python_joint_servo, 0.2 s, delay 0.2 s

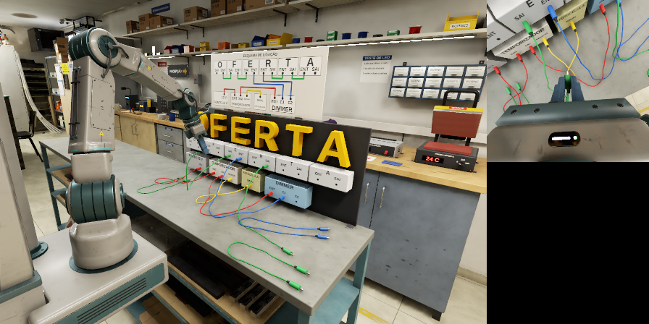R joints -61 16 -47 108 -4 44 44, 538 128 1081, 33 -15 -93, -42 -91 0, 11. Torso joints 519. Base. Camera -177 -680 1363, 73 61 -29, 65 -76 2
arm.servo_j([-1.073, 0.284, -0.818, 1.893, -0.061, 0.776, 0.772])
arm.gripper.move(0.011)
torso.move(0.519)
base.move(0.000, 0.000, 0.000)

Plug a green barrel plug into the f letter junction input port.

arm.servo_j([-0.912, 0.463, -0.619, 1.684, 0.094, 0.721, 0.479])
arm.gripper.move(0.000)
